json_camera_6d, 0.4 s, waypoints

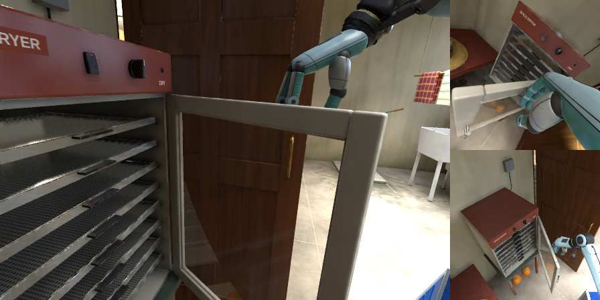R 153 -50 421, -5 96 28, -100 -6 3, 22, tips 18 36 148, 25 76 150, 5 75 149, -15 76 144, -33 78 130. Camera 1323, 3 -96 -27
{"arm": {"position": [0.153, -0.050, 0.421], "rotation": [-0.046, 0.274, -0.961, -0.998, -0.061, 0.030], "gripper": 0.022, "thumb": [0.018, 0.036, 0.148], "index": [0.025, 0.076, 0.150], "middle": [0.005, 0.075, 0.149], "ring": [-0.015, 0.076, 0.144], "little": [-0.033, 0.078, 0.130]}}

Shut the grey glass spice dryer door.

{"arm": {"position": [0.061, -0.030, 0.340], "rotation": [0.019, 0.267, -0.963, -0.968, -0.237, -0.085], "gripper": 0.022, "thumb": [0.018, 0.036, 0.148], "index": [0.025, 0.076, 0.150], "middle": [0.005, 0.075, 0.149], "ring": [-0.015, 0.076, 0.144], "little": [-0.033, 0.078, 0.130]}}
